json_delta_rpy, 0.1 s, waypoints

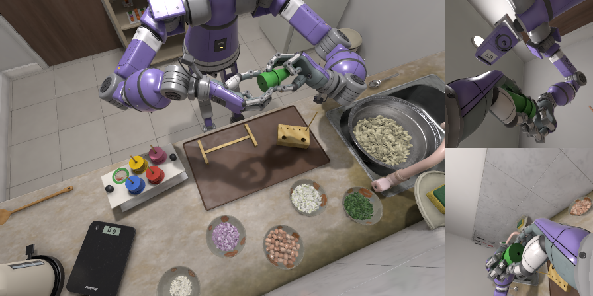R 466 -30 400, -17 99 0, 96 17 -24, 42, tips 15 18 124, 25 74 125, 6 75 125, -10 41 62. L 460 3 399, 13 -99 5, 87 9 -48, 32, tips 15 -23 124, 25 -70 125, 7 -70 125, -10 -43 56. Base. Camera 814 -256 855, -42 13 -90, 34 94 -2

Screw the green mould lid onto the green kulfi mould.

{"right": {"position": {"x": 0.1, "y": 0.0, "z": -0.9}, "rotation": {"roll": -0.7, "pitch": 3.9, "yaw": 0.0}, "grip": 0.28, "thumb": {"thumb_x": 3.3, "thumb_y": 42.5, "thumb_z": -16.0}, "index": {"index_x": -2.8, "index_y": -22.5, "index_z": -6.0}, "middle": {"middle_x": -0.4, "middle_y": -21.8, "middle_z": -7.9}, "ring": {"ring_x": 0.0, "ring_y": 0.0, "ring_z": -1.4}}, "left": {"position": {"x": -0.1, "y": 0.1, "z": 0.4}, "rotation": {"roll": 1.3, "pitch": -7.4, "yaw": -0.1}, "grip": 0.17, "thumb": {"thumb_x": 4.1, "thumb_y": -39.0, "thumb_z": -15.9}, "index": {"index_x": -3.9, "index_y": 23.3, "index_z": -8.1}, "middle": {"middle_x": -1.8, "middle_y": 20.8, "middle_z": -9.0}, "ring": {"ring_x": 0.0, "ring_y": 0.8, "ring_z": 0.7}}, "base": {"forward": 0.0, "left": 0.4, "turn_left": 0.0}}
